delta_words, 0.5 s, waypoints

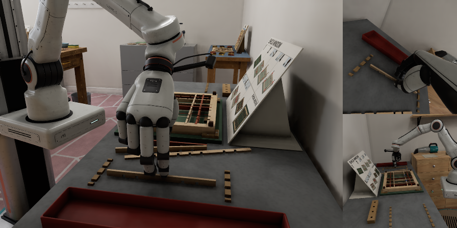R -24 287 484, -1 100 -4, -18 -4 -98, 11, tips 21 51 177, 34 83 178, 9 82 178, -14 58 93, -31 57 83. Camera 314, 0 34 94, 100 0 0

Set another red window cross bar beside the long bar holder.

R right 7 up 39 away 63 tipaway 0 close 5t500502500i500499500m500499500r500499500l501498502
